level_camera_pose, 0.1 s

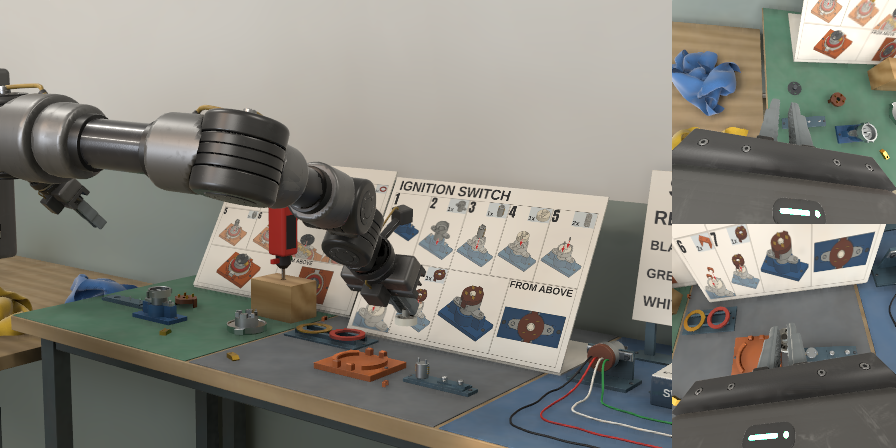R 109 378 1565, 41 64 65, 85 -1 -52, 11. L -478 333 2081, 57 70 44, 61 0 -79, 14. Base. Camera 491, 0 16 99, 100 -1 0
R527594641541564565585499448011 L380583770557570544561500421014 B500500500

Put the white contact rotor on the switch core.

R515592650537565567588499453000
